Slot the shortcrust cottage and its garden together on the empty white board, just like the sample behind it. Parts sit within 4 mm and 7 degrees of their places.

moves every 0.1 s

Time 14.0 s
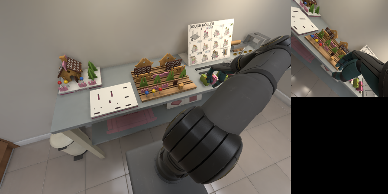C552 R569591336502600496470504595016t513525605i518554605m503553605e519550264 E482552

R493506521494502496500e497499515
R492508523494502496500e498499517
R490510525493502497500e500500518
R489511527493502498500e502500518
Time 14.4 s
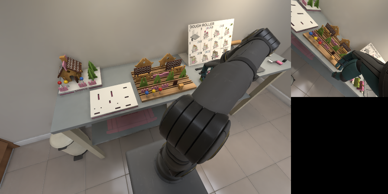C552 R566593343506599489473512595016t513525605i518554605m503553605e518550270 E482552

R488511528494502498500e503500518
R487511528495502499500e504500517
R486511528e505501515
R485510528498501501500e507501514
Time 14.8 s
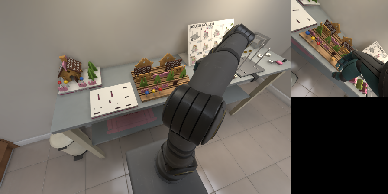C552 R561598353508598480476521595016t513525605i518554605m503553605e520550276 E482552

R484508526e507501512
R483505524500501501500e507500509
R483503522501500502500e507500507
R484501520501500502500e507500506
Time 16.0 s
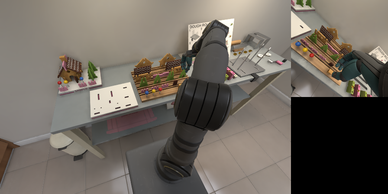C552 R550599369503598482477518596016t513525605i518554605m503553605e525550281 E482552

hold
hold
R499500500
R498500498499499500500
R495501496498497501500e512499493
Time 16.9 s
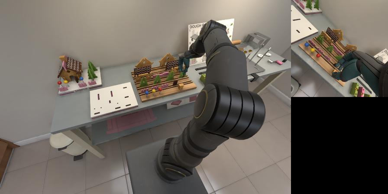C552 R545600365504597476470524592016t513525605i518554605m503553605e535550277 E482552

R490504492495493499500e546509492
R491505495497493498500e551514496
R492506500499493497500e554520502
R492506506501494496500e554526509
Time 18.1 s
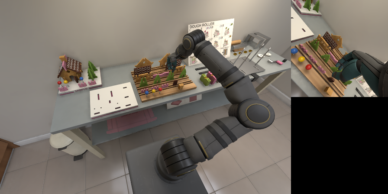C552 R534608380506600493464509593016t513525605i518554605m503553605e579583295 E482552

R489507521507506505500e506533522
R491506517506505504500e503526517
R494504512504503503500e501518512
R496503507502502502500e501512506
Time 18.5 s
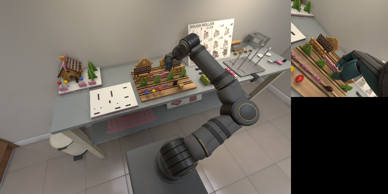C552 R531610386500600499469501595016t513525605i518554605m503553605e581594302 E482552

R498501503501501501500e500505503
hold
hold
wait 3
R500502500
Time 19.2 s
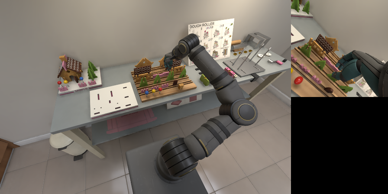C552 R531610387500600500470500595016t513525605i518554605m503553605e581595302 E482552

R500512500
R501525500
R501542500
R500553500e510522493
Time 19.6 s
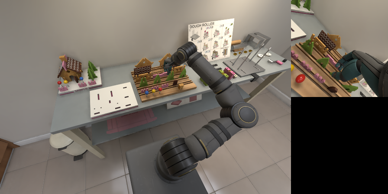C552 R531621386500600500470500595016t513525605i518554605m503553605e583598301 E482552

R500557500e509524494
R500554500e507524496
R500542500e504518498
R499528500
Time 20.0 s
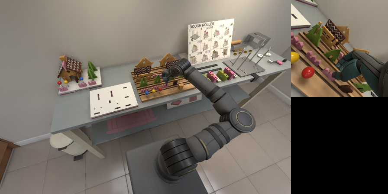C552 R531639386500600500470500595016t513525605i518554605m503553605e585606299 E482552

R500514500
hold
hold
hold
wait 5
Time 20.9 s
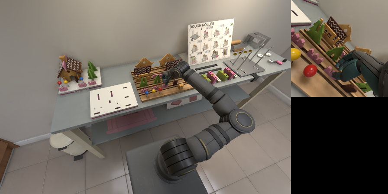C552 R531641386500600500470500595016t513525605i518554605m503553605e586607299 E482552

R500504501
R501508501
R501515501
R501519500t500503500i500499500m500498500
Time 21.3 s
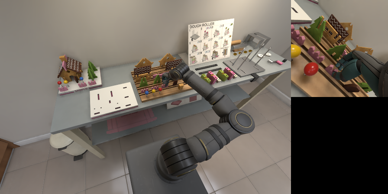C552 R531645387500600500470500595016t513525605i518554605m503553605e586608298 E482552

R500518500t500506500i500497500m500496500
R500513500m500495500
R500507500t500505499i500496500m500495500
Rt500500499i500496500m500495500
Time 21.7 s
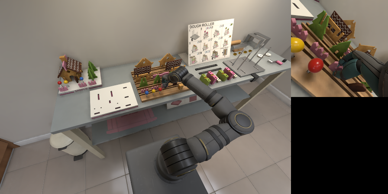C552 R531649386500600500470500595007t513529605i518550605m503548605e586610298 E482552

Rm500495500
Rt500499500i500496500m500500499
R500503501t500499500i500496500m500501500
Ri500496500
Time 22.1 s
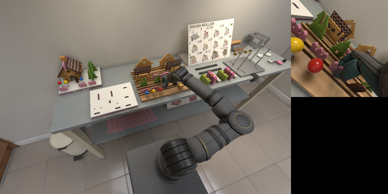C552 R531649387500600500470500595007t513527604i518546605m503547605e586610298 E482552

Rt500501500i500499500
Rt501507498i500497498m500498499
Rt501513496i499494497m500496498
Rt501514496i499493497m500496498
Rt501513496
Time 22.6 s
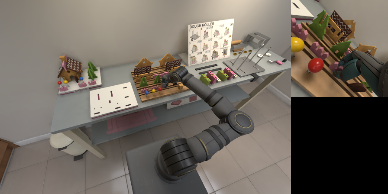C552 R531649387500600500470500595004t513529604i517545605m503546604e586610298 E482552

hold
Ri500493497m500496499
hold
hold
R500496501e500500500
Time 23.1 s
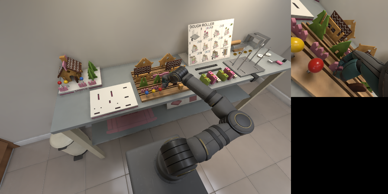C552 R531649387500600500470500595004t512529604i518545605m503546605e586610298 E482552

R499488501e499499502
R495474498e498490502
R488464494e496484504
R475462487e494480506
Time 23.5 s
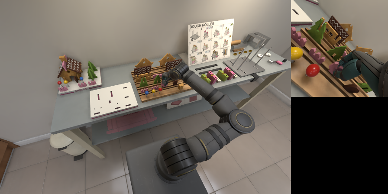C552 R530641385500600500470500595004t513530604i518545605m503546605e586607299 E482552

R462467480e492479508
R452475474e491481510
R448483472e488481513
R446491471e485482516
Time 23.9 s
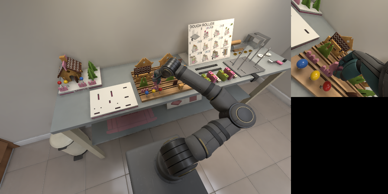C552 R514631377500600500470500595004t513530604i518545605m503546605e583600302 E482552

R446496470e483482518
R445498470e479483521
R445499470e475482523
R445500470e471482524
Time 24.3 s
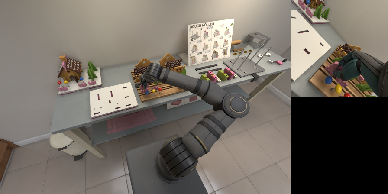C552 R494630366500600500470500595004t513530604i518545605m503546605e575593309 E482552

R446500470e467481524
R446500470e462482524
R446501471e458482523
R446505471e454484522
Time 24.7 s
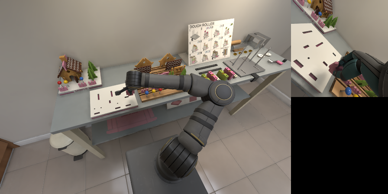C552 R474630355500600500470500595004t513530604i518545605m503546605e562586318 E482552

R448510472e452486520
R456520476m501496497e456492517
R465527481e463498514
R480527489
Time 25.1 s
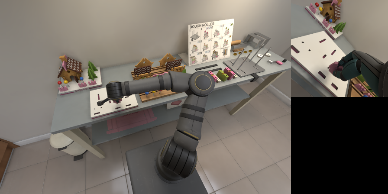C552 R458637346501600500470500595003t513530604i518545605m504546604e546583325 E482552

R491521495
R498512499
R500505500
hold
